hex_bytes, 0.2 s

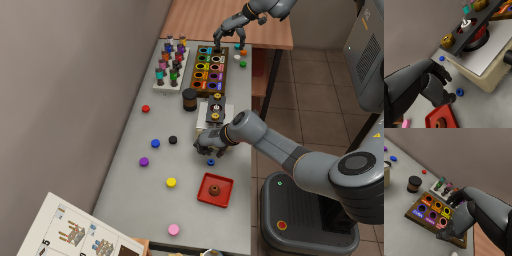R 135 646 968, -1 100 0, -99 -1 16, 73, tips 17 2 123, 28 91 125, 6 91 125, -13 40 67. L 50 767 546, 1 100 0, 91 -1 -42, 32, tips 17 -23 123, 26 -71 125, 6 -71 124, -13 -40 67. Base. Camera 1642, -2 76 65, 100 2 0

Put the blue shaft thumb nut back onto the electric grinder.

8008008008008008003D98008008008008008008008008008008008007CA80793D7F280377AABA800800800800800800800800800800800800800800800
